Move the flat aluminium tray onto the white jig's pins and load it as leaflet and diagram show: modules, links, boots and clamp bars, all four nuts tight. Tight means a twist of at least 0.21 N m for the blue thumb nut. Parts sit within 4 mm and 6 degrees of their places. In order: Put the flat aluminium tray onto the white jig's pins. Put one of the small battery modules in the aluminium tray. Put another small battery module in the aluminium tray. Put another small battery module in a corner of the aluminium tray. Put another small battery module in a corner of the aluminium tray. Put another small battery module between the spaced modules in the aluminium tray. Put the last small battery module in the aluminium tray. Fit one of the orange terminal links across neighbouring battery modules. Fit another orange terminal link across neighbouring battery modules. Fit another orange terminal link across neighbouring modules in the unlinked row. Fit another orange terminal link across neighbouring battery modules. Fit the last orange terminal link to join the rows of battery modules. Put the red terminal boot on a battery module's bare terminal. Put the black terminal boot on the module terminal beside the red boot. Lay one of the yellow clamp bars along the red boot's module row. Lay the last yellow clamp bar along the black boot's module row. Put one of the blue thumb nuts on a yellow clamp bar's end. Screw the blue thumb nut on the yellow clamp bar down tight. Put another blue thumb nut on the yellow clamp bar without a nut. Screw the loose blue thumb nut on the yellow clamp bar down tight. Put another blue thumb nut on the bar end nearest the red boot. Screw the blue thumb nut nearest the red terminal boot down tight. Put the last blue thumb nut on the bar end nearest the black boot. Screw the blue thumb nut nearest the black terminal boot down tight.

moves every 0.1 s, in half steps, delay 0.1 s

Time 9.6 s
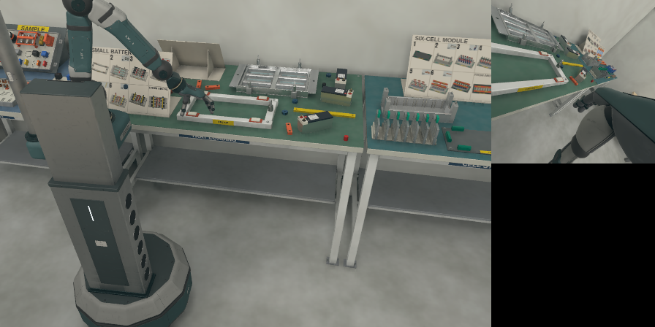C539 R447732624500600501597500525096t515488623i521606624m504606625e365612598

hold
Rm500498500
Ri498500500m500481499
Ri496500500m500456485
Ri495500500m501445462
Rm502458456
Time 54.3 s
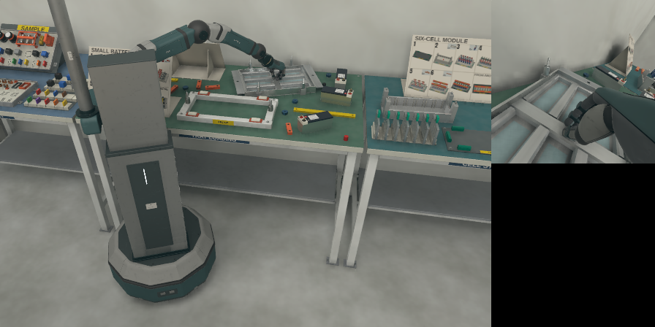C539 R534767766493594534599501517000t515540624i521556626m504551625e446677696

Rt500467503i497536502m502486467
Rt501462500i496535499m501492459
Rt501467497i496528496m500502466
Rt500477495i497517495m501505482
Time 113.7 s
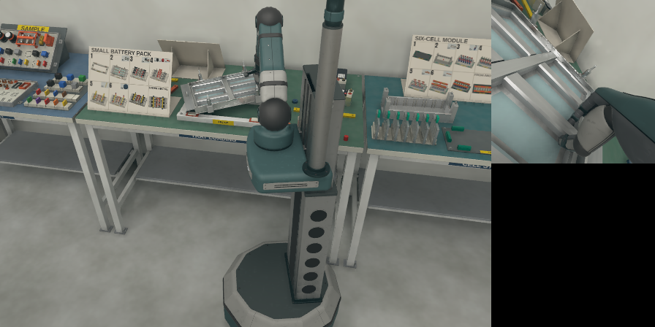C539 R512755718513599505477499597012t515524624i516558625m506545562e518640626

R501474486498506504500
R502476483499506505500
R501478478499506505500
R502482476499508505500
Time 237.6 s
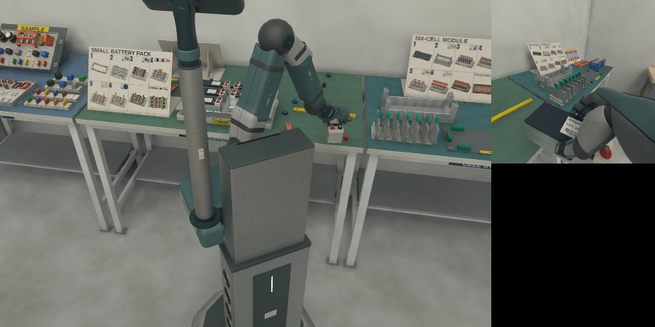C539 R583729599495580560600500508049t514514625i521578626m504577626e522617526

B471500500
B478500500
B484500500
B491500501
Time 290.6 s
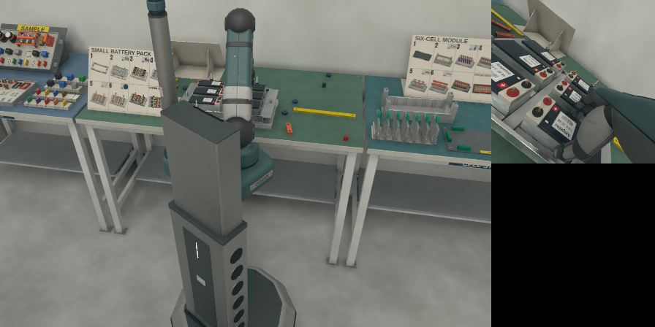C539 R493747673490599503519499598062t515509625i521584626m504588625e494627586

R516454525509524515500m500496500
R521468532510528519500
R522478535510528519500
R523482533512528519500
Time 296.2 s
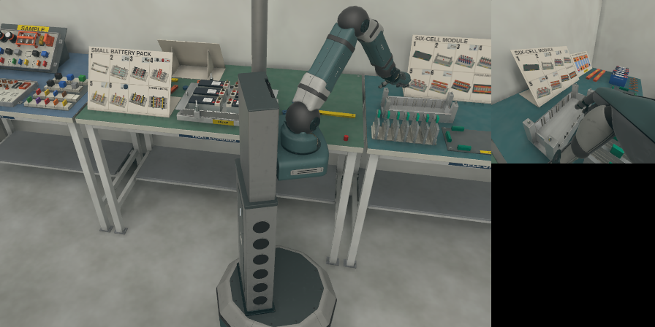C539 R655730670496580560600500506072t516488623i515606624m506543574e580629591

B457500497
B451500498
B445500498
B439500498
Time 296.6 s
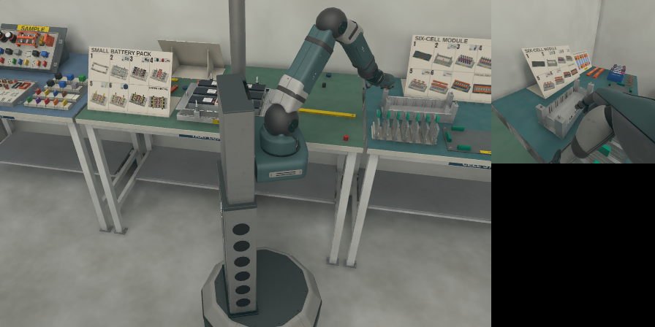C539 R637730666496580560600500506072t516488623i515606624m506543574e566629588

B435500499
B433500499
B431500499
B430500499
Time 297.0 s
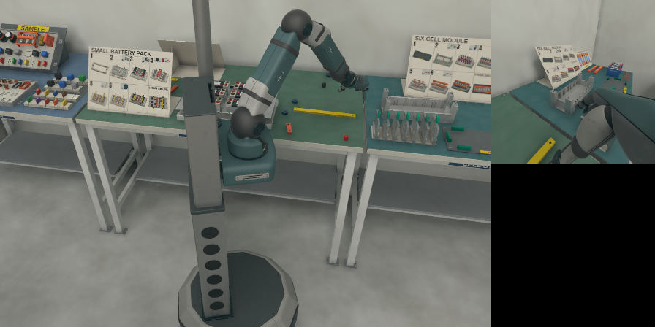C539 R605730662496580560600500506072t516488623i515606624m506543574e531629583

B430500499
B432500500
B434500500
B437500499
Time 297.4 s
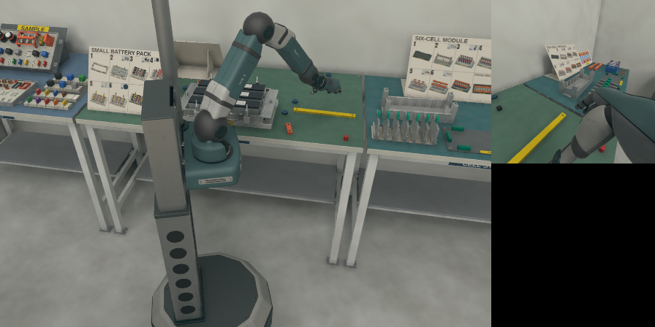C539 R575730657496580560600500506072t516488623i515606624m506543574e501629578

B441500499
B446500500
B453500500
B459500500
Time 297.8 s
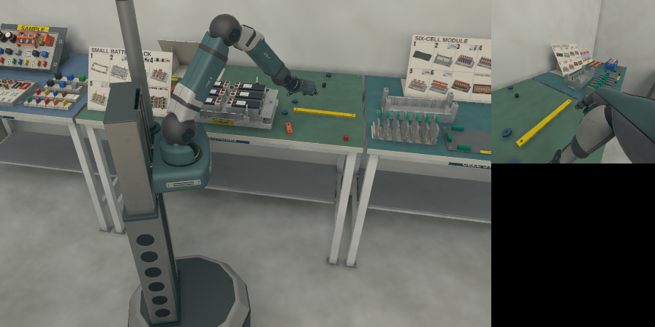C539 R552729653497580560600500506072t516488623i515606624m506543574e478629575

B466500500
B474500500
B483500500
B492500500
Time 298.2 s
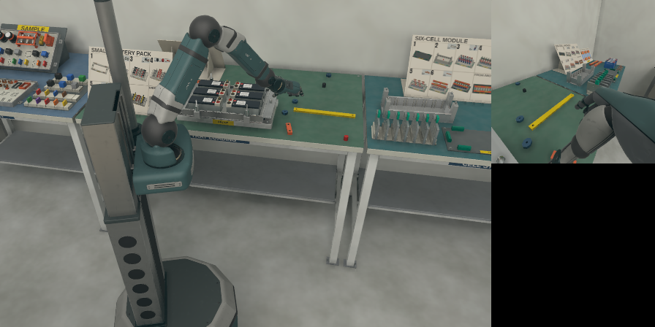C539 R541729652497580560600500506072t516488623i515606624m506543574e467629573

hold
hold
hold
hold
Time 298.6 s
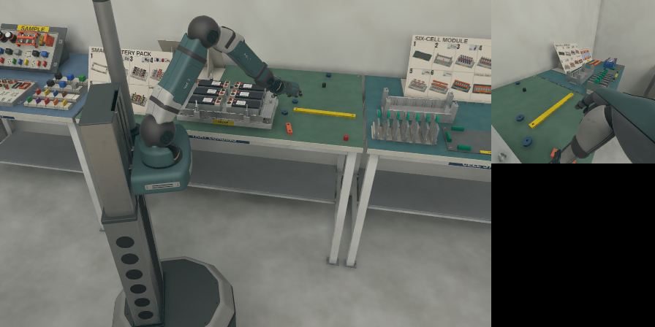C539 R540730651497580560600500506072t516488623i515606624m506543574e465629573

hold
hold
hold
R500504500t500501500i500499500
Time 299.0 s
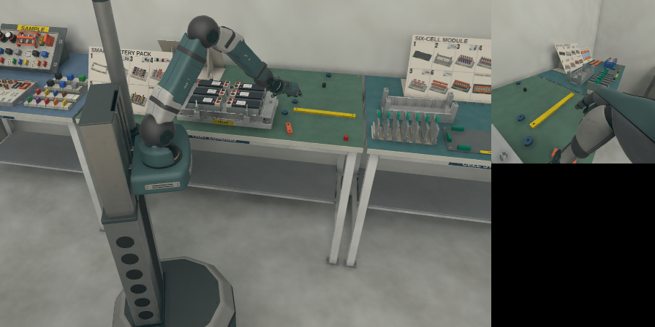C539 R540730652497580560600500506072t516488623i515606624m506543574e465629573

R500526500t500512502i500489502
R500552500t500515501
R500576500t499514501i499485501
R499590498t499511500i499488500
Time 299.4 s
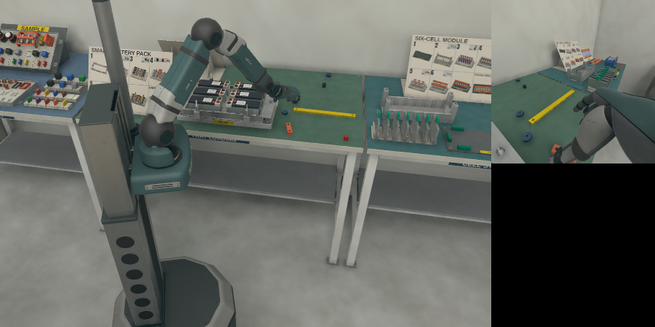C539 R540737652496580560600500506054t516500625i515595626m506543574e468631575

R499592498t500512500i500490500
R500586500t500512500i500490500
R500566500t500511500i500489500
R501544497502502499500t500510500i500489500
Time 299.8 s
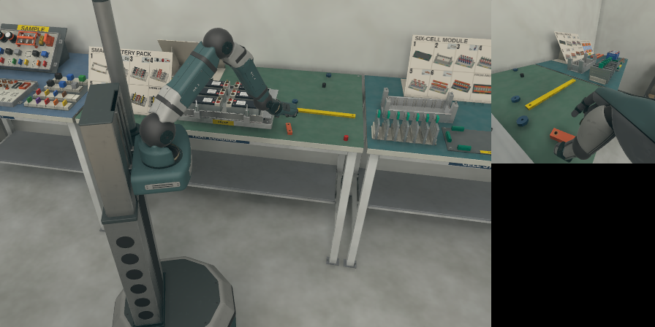C539 R540758652496580560600500506031t515515625i515579626m506543574e477644583

R500522496t500498500i500498500
R499508498t500507499i501491499m500500499
R500502500500500500500t500503500i500496500m500501500
hold
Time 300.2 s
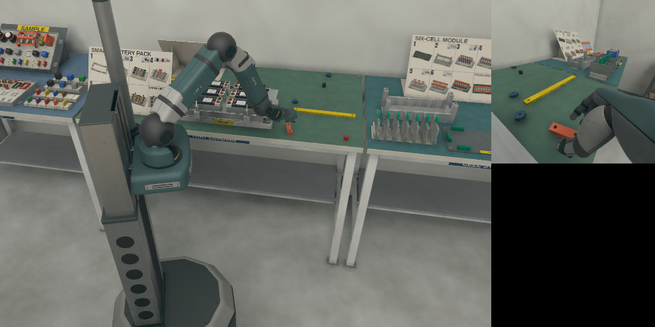C539 R540761652497580560600500505021t515521624i515571625m506543573e478646584

Rt500506499i500493499
Rt500501500i500500499m500500501
R503502501i500501500
R511516508
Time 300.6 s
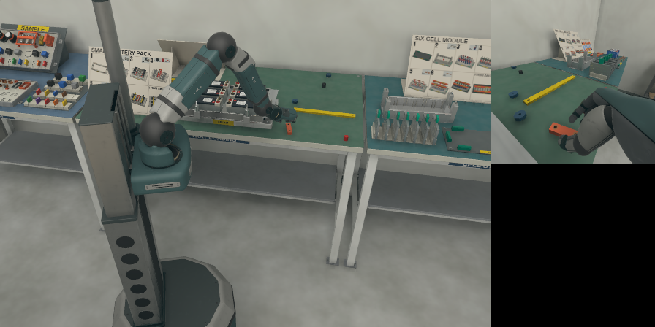C539 R540761652497580560600500505017t515524624i515568625m506544574e478646584

R518532516
R521542517
R518546514
R512540507
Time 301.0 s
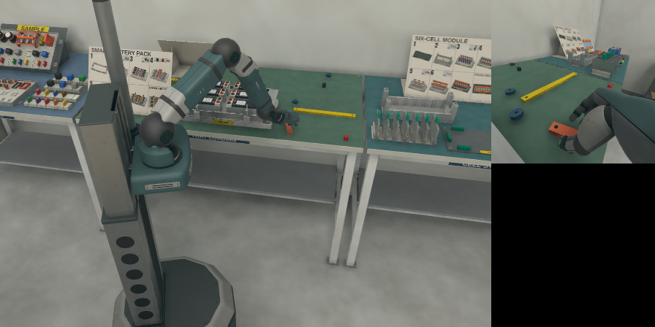C539 R544770655497580560600500506019t515523625i515571626m506544575e482655588

R505532502500500500500
R502518499
hold
Rt500505500i500494500
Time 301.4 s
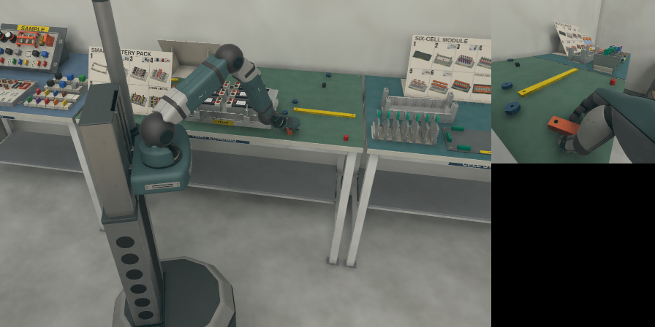C539 R544774656497580560600500505019t516523624i515571626m506544575e484659589

Ri500490500
Ri500494500
Rt499506500i500493500
Rt499505500
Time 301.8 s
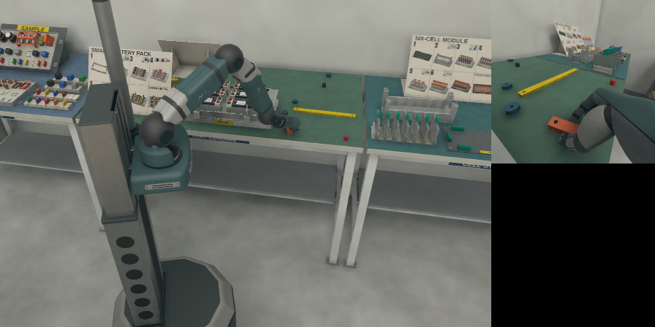C539 R545774656497580560600500505012t516527625i515565626m506544575e484659589

Rt499505500
Rt500502499i501494498
Rt500506498i501490497m500500498
Rt500507498i501490497m500500497
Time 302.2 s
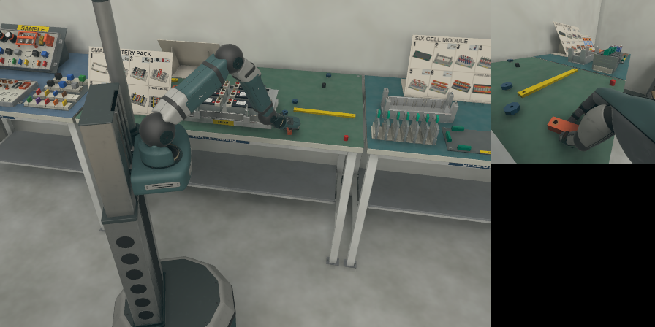C539 R545774656497580560600500505008t516530625i516562626m506544574e484659589

Rt500509497m500500497
Rt500511497i502489497m500500497
Rm500500497
Rt500511497i502488496m500500497
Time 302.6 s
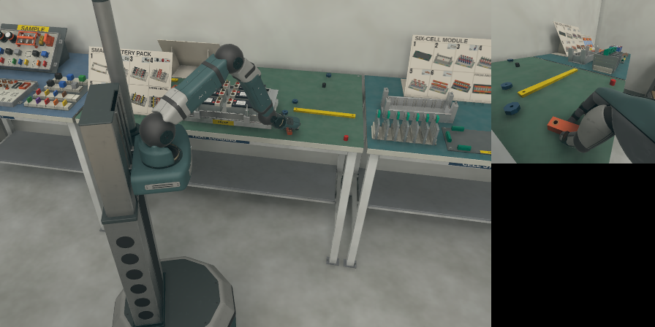C539 R545774655497580560600500505007t516530624i516561626m506544571e484659589

R500498500m500500497
R500474504t500510497i501489496m500500497
R504446514500498500500t500509498i501491497m500500497
R516432539500496500500t501506498i501494498m500500497
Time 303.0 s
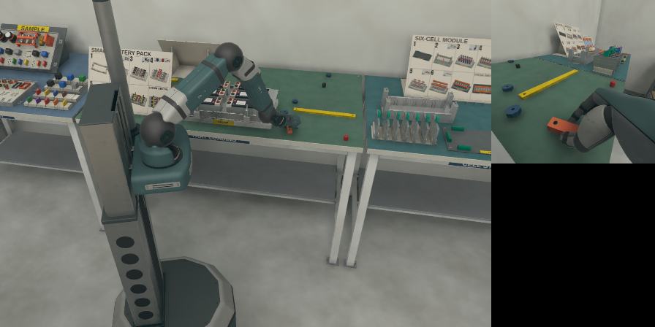C539 R545769657496580560600500506008t515530624i515561625m506544567e482655588

R528432564500494500500i501495499m500500497
R533436575500494500500m500500499
R532436576500494500500t501508498i501493498
R531434574500494500500t500509498i501490497m500501499
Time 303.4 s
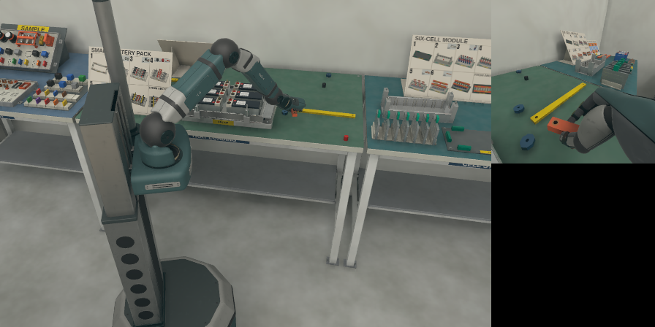C539 R551754672494580559600500510008t516530624i516562626m506544565e480654590

R533434575t501510498i502488497
R533436575502496499500t501512497i502487496
R532436573502496499500t501513496i502486495m500500499
R531438570502496499500
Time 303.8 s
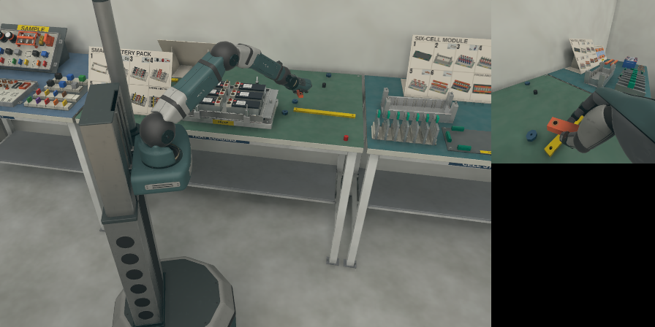C539 R558742687492580559599500513008t515530624i516561626m506545564e480658593

R529442566502496499500t501512497i501488496
R523456553i502488496
R517468536502498499500t501514496
R509482518
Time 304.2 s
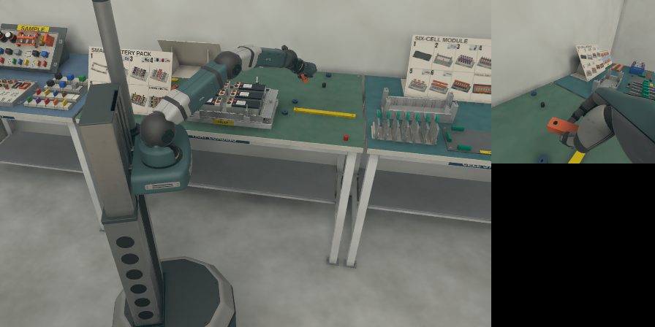C539 R563731699491580559599500515008t515530624i515560625m506545563e481669598

Rt501511497i501490497
R500498500t501507498i501494498
Rt501506499i501495499m500500501
hold
Ri501493498m500499502
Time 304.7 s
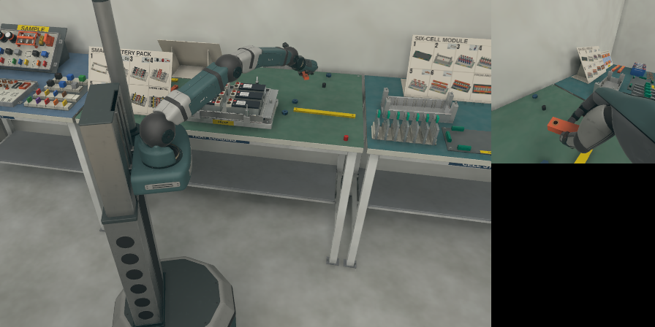C539 R564730701491580559599500515008t515530624i515561626m506545563e482672599

B500500497
B500500490
Rt501506499i501495499m500500501 B500500480
R503500496 B500500469
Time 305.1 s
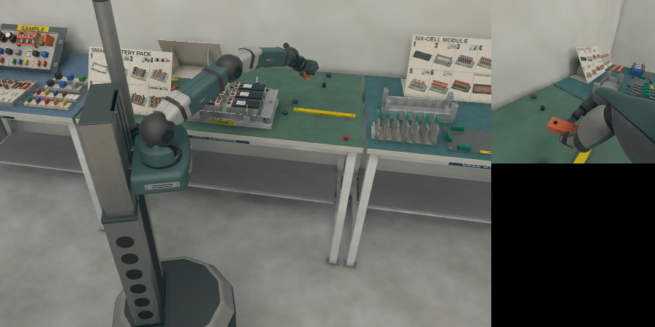C539 R566730699492580560599500514008t516530624i516561626m506544565e483672598

Rm500500501 B500500459
Rt500505498m500500501 B500500450
R502498499t500504499i500494498 B500500442
Rm500500502 B500500435
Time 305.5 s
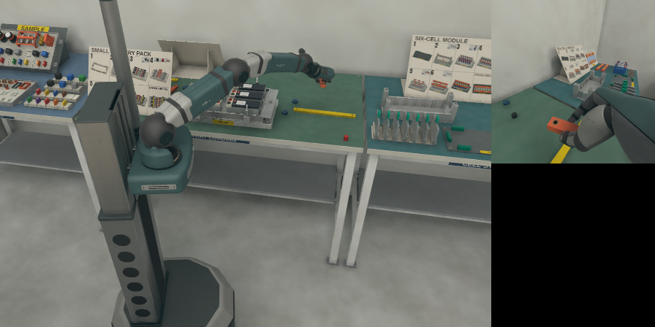C539 R584730680499580560600500502008t516530624i516562626m506544566e489672589

R500500497t501504499 B500500430
R500500497500500500500t501506499m500500501 B500500425
B500500422
Rt501507498i501494498m500500499 B500500421
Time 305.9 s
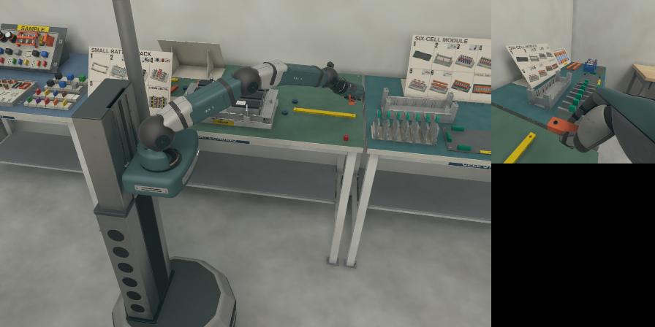C539 R614730634513580558598500478008t516529624i515561626m507544567e501672566

B500500421
B500500422
Ri501493498m500500499 B500500426
Rt500507498m500501498 B500500430
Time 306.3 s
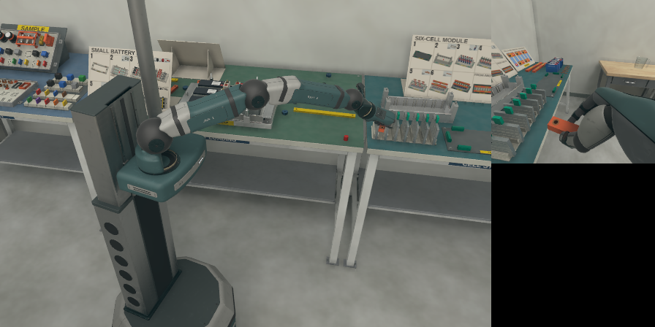C539 R631730583527580554590500456008t516530624i515562625m507544567e505672544

Ri501492498 B500500436
B500500443
Rm500500499 B500500451
R499498502 B500500459
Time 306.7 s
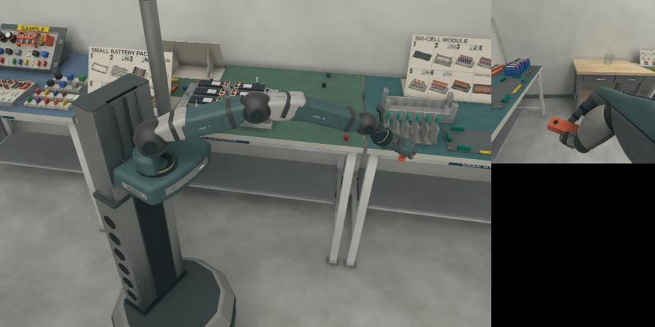C539 R636730541536580548580500440008t516530624i515561625m507545565e505672527

B500500469
R499500502 B500500480
R499500502 B500500490
R500500502
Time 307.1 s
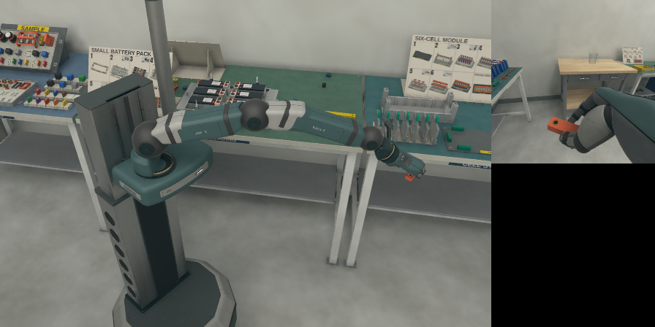C539 R636730523540580545575500434008t516530624i515561625m507545564e505672522

hold
hold
hold
hold
B495500502
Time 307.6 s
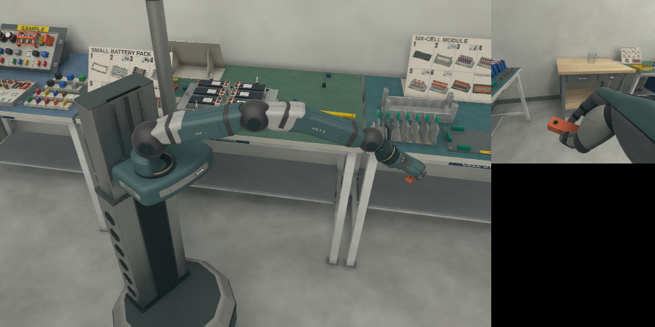C539 R636730523540580545574500433008t516530624i515561625m507545564e504672521

B488500506
B480500511
B473500516
B466499519
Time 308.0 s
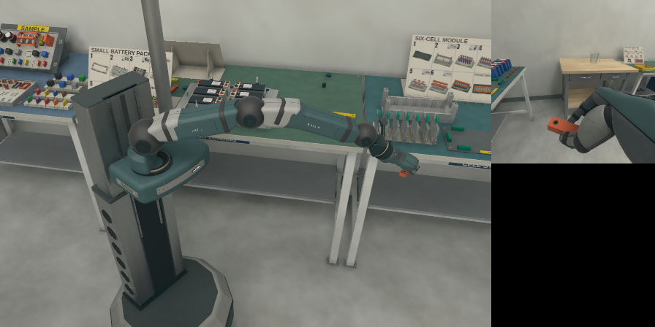C539 R630730535539580546576500436008t516530624i515561625m507545564e499672529

B460499522
R497498503 B454499524
B448499528
R499498502 B443498532
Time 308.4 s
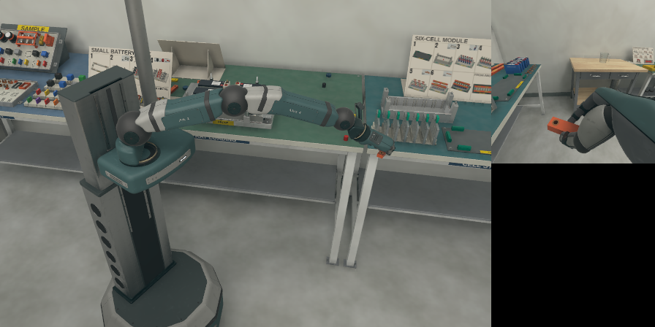C539 R614730564535580549581500442008t516530624i515561625m507545564e484672549

B438498534
B435498534
R498498499500500500500 B432498536
B430497539
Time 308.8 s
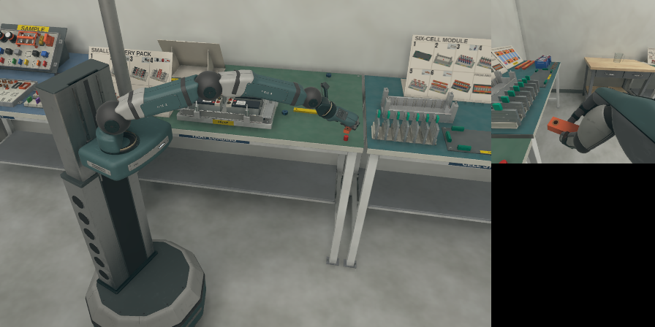C539 R588730604530580552587500451008t516530624i515561625m507545564e460672575

B429497539
B429497538
B429498538
B430497538
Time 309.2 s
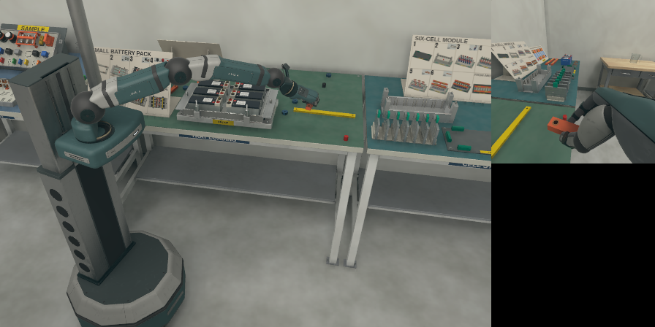C539 R559730640524580555592500460008t516530624i515561625m507545564e439672594

B432497537
B435498535
B439498532
B443498531
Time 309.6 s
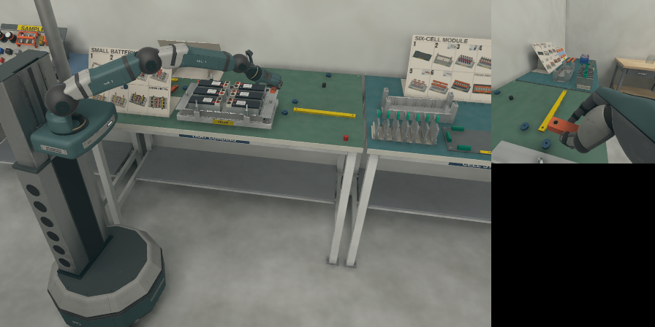C539 R519730678517580558596500472008t516530624i515561625m507545564e402672620

R500500500 B447498528
B453499525
B459499522
B466499519
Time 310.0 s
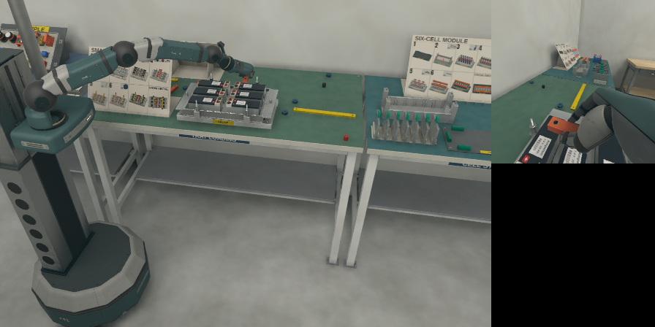C539 R494730697513580559598500479008t516530624i515561625m507545564e384672630

R501500499 B473499515
B480499510
B487500506
B494500503
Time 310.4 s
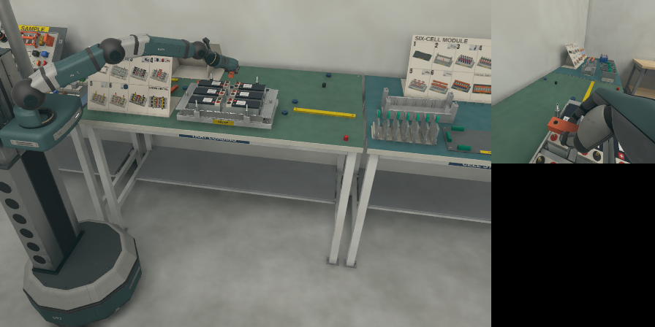C539 R479729707510580559599500483008t516530624i515561625m507545564e369672637

hold
hold
hold
hold
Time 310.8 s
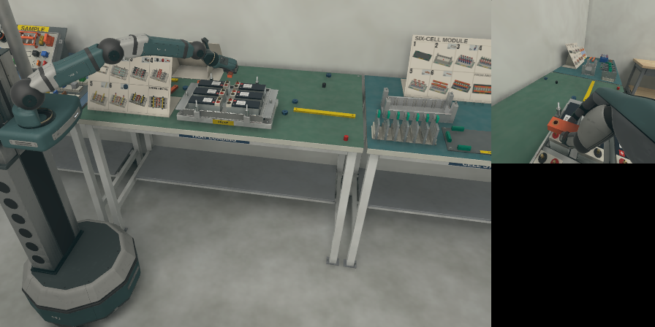C539 R479730708510580559599500483008t516530624i515561625m507545564e368672637

hold
hold
hold
R509522489500502500500
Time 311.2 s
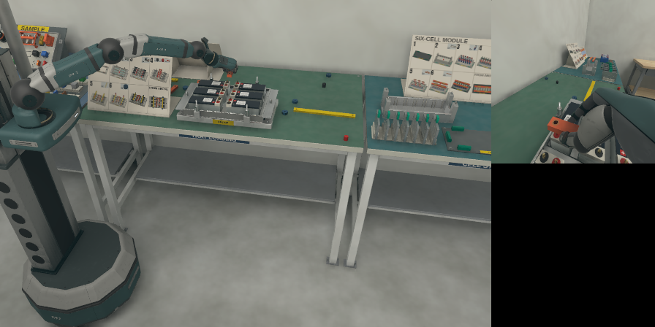C539 R478730708510580559599500483008t516530624i515561625m507545564e368672637

R516544479500504500500
R517550478
R513538482500502500500
R506520489
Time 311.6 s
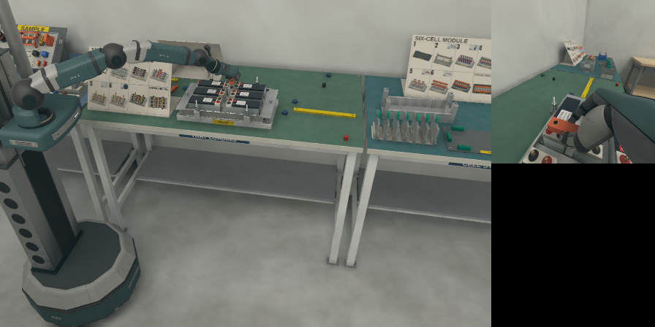C539 R482739704511580559598500481008t516530624i515561625m507545564e371678636

hold
hold
R501498499500500500500
hold
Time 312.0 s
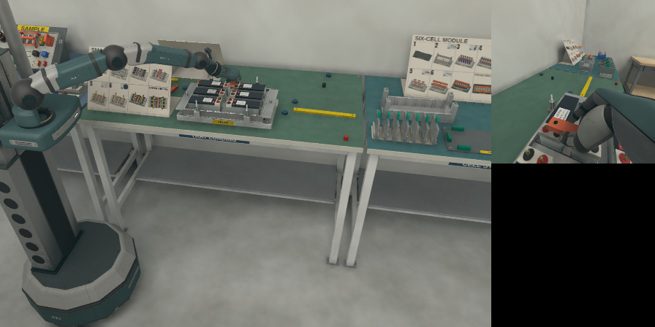C539 R482740704512580559598500481008t516530624i515561625m507545564e371679636

hold
R501506499504502496500
R501512496506502492500
R501512496504502493500
